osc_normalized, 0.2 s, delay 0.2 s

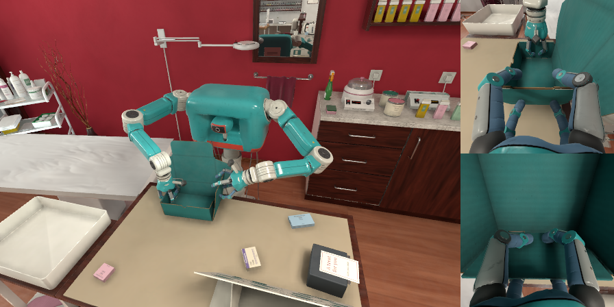R 505 -132 39, -1 1 -100, 78 -63 -1, 11, tips 0 -18 118, 19 0 119, 0 7 119, -6 0 120. L 476 114 154, 9 -87 -48, -66 -41 62, 66, tips 0 40 123, 39 0 123, 0 -40 123, -41 0 124. Base. Camera 1163 422 817, -78 -29 -56, -32 95 -4

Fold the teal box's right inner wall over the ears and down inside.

[0.000, 0.000, 0.000, 0.000, 0.000, 0.000, 1.00, 0.000, 0.000, 0.000, 0.000, 0.000, 0.000, 0.000, 0.000, 0.000, 0.000, 0.000, 0.000, -0.029, 0.243, -0.014, 0.070, 0.009, 0.001, -0.05, 0.000, 0.000, 0.000, 0.000, 0.000, 0.000, 0.000, 0.000, 0.000, 0.007, 0.000, 0.002, 0.000, 0.000, 0.000]
